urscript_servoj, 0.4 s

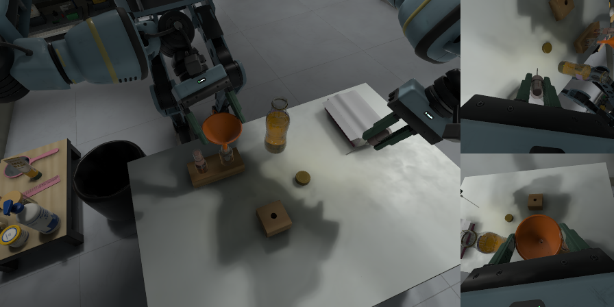R joints 109 24 -101 120 17 -83 -89, 519 -19 162, 68 17 -71, 24 -97 0, 86. L joints 106 25 -56 36 87 -95 -46, 660 270 138, -23 -45 -86, -73 -51 46, 23. Torso joints 162. Base. Camera 862 -95 565, -56 14 -82, 35 93 -8
servoj([1.8941, 0.4134, -1.7578, 2.0942, 0.2888, -1.4474, -1.5521]) # right
rq_move(55) # right
servoj([1.8493, 0.4353, -0.9715, 0.6363, 1.5122, -1.6641, -0.8030]) # left
rq_move(202) # left
set_torso([0.162])
set_base([0.000, 0.000, 0.0000])

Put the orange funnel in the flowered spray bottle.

servoj([1.8759, 0.4114, -1.7711, 2.0751, 0.2645, -1.4309, -1.5460]) # right
rq_move(58) # right
servoj([1.8496, 0.4348, -0.9716, 0.6353, 1.5122, -1.6642, -0.8034]) # left
rq_move(225) # left
set_base([0.000, 0.000, 0.0001])
